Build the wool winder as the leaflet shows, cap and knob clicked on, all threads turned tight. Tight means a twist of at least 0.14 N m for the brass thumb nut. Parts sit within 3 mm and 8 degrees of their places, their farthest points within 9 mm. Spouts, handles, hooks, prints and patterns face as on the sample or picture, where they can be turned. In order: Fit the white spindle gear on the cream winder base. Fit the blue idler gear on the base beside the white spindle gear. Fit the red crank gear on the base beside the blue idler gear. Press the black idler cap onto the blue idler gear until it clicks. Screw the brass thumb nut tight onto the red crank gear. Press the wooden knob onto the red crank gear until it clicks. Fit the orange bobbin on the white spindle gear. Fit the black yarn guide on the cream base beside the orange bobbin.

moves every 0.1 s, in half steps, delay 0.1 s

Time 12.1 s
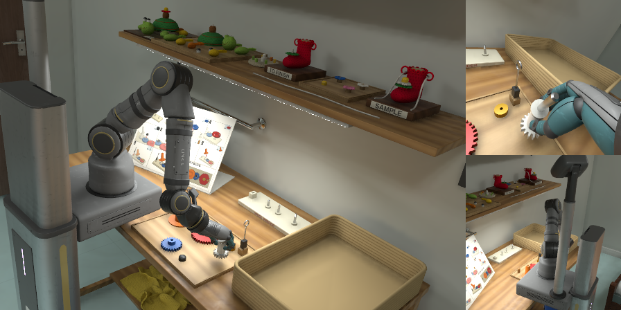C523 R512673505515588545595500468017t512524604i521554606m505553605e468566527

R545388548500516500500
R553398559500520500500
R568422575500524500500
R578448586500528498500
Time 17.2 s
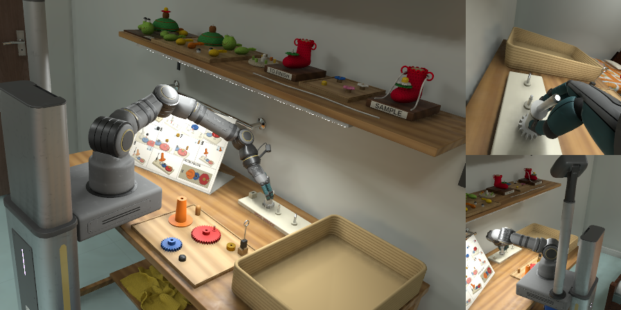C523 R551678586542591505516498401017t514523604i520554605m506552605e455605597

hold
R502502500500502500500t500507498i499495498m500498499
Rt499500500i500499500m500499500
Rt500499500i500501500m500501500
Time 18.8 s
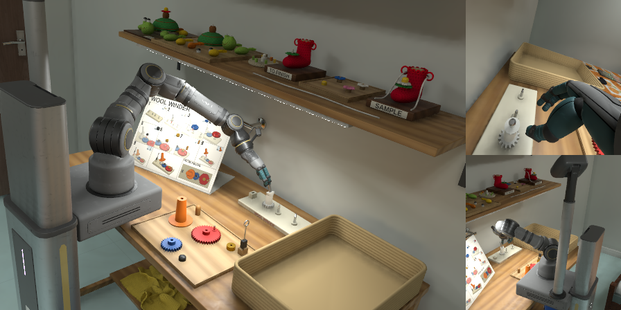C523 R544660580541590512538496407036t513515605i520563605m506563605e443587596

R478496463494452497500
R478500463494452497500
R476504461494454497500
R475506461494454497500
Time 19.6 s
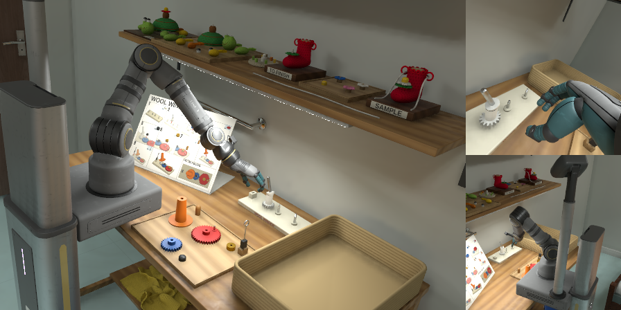C523 R535661567531591527582489443036t513515605i520563605m506563605e442570583

R470506462496452500500
R468506462496452500500e532476449
R466508462496452500500
R464508461494454501500
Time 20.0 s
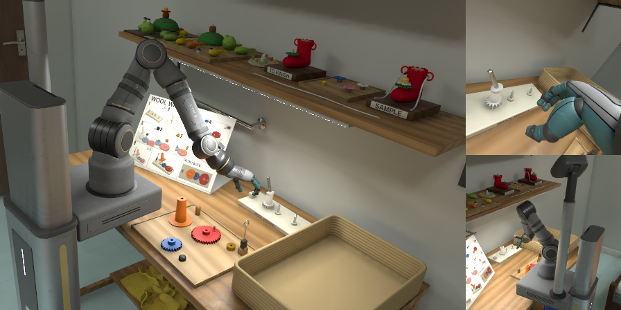C523 R530662561523592533594487469036t513515605i520563605m506563605e447564573

R464508461494454501500
R462508461494454501500
R458508461494452501500
R456508461492452501500
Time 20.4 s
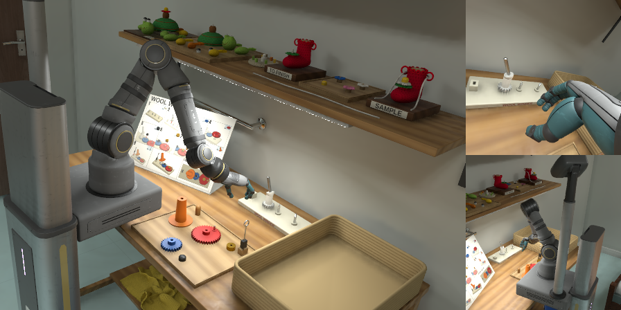C523 R523664554514593534599487497036t513515605i520563605m506563605e453562567

R456508461492452501500
R454508460490454501500e534514488
R454506462490454501500e533516490
R450508462490454501500e531516490
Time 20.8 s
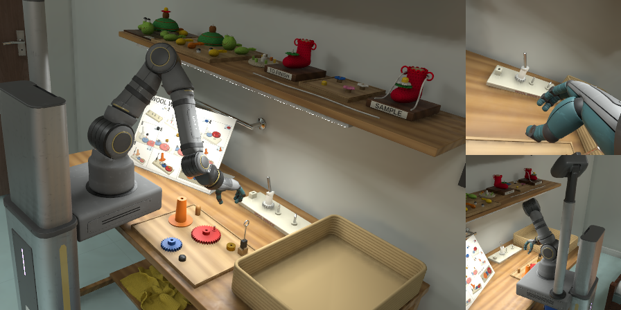C523 R514665547504595532596487526036t513515605i520563605m506563605e459564563

R450506462490454499500e532516486
R448508462488454499500
R448508462488454499500
R446508461488454499500
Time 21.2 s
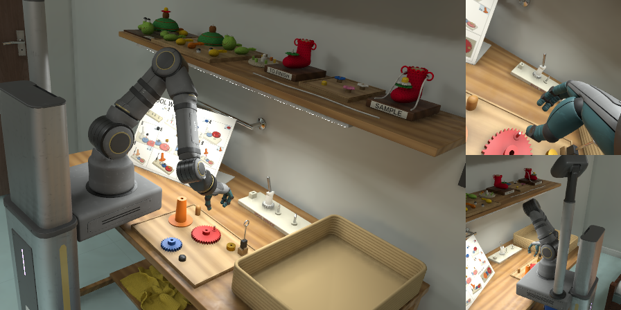C523 R505666541497597525585489552036t513515605i520563605m506563605e464566561

R444508461486454496500
R442508461487454494500
R442508461487454494500
R442508461487454494500
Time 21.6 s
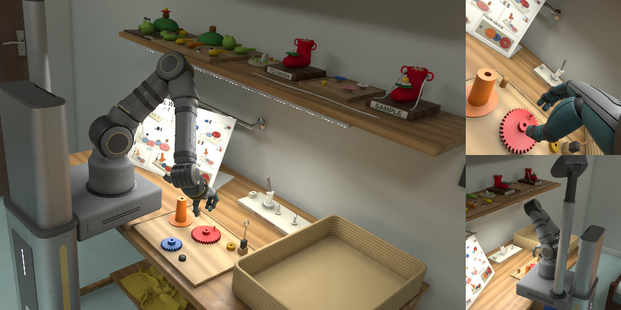C523 R495668533494599516567492574036t513515605i520563605m506563605e468568558

R440508463487454494500
R440508463487454492500e518514488
R438508462489454491500
R440510463489456491500
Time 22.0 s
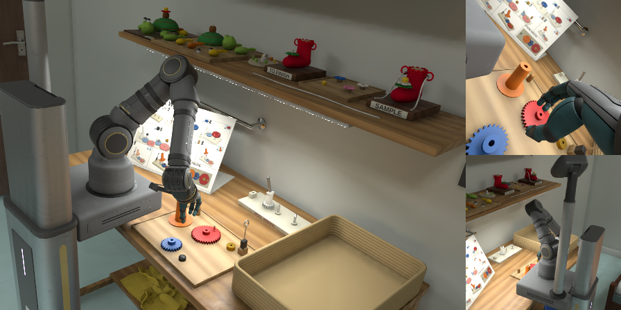C523 R484669527495600507544496590036t513515605i520563605m506563605e471570555

R446512467491460491500
R461522475493470495500
R476528485494482497500
R491524495
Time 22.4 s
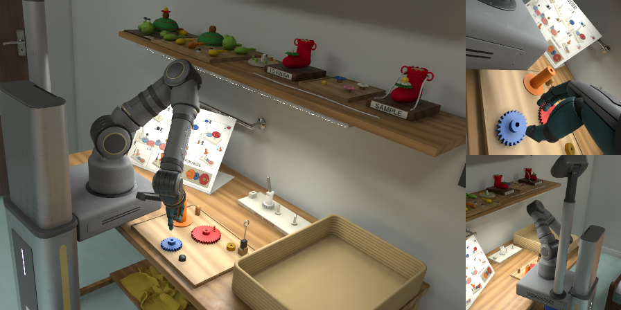C523 R476672521500600501523499597036t513515605i520563605m506563605e474572552

hold
R500504500500500500500
hold
hold
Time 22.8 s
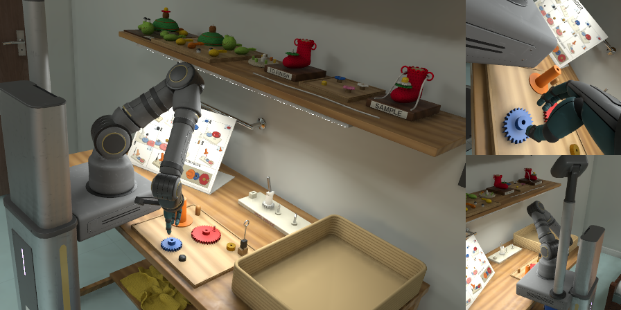C523 R475675520500600500521500598036t513515605i520563605m506563605e476574551

R504518502i500501500m500501500
R506536503500498500500
R506550503
R504550502
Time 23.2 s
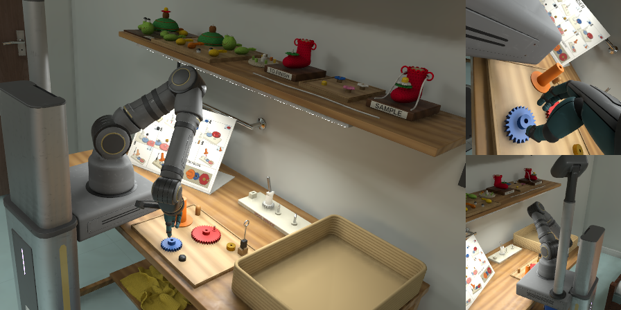C523 R475678521500600500520500598037t513515605i520564605m506564605e478576550

R502544502
R500534502
R500522500
hold
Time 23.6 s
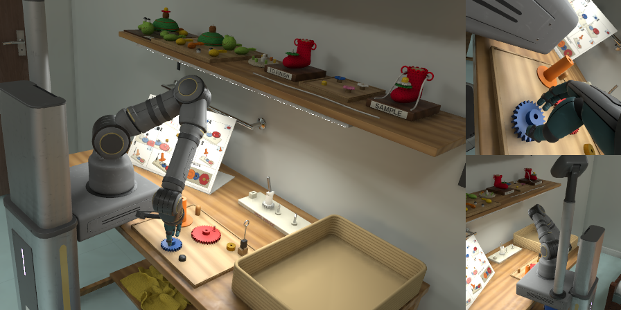C523 R475686521500600501520500598037t513515605i520564605m506564605e482581547

hold
hold
Rt500503500i500497500m500498500
Rt500509500i500491500m500492500
R502498500t500512500i500488500m500488500
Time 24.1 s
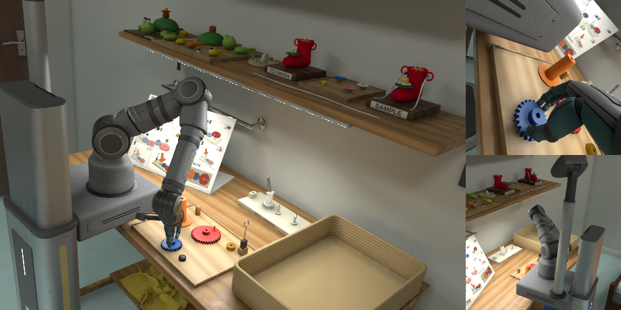C523 R475687521500600500520500598034t513516605i520562605m506563605e483582546

Rt500504500i500496500m500496500
Rt500505499i499497499m499498499
Rt501509497i499496498m499498498
Rt501513496i499494498m499496498
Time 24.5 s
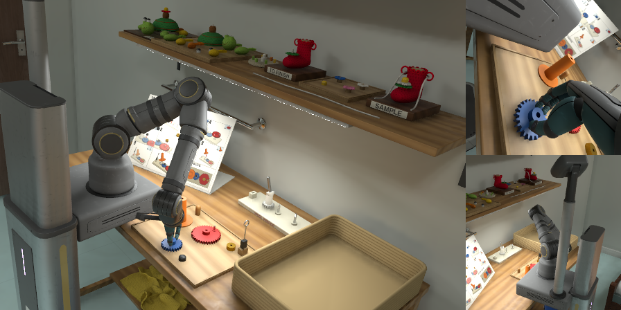C523 R476686521500600500520500598019t513524604i520555605m505555604e483582546

Rt501511497i499494498
Ri499492498m500496499
hold
Rt502510497
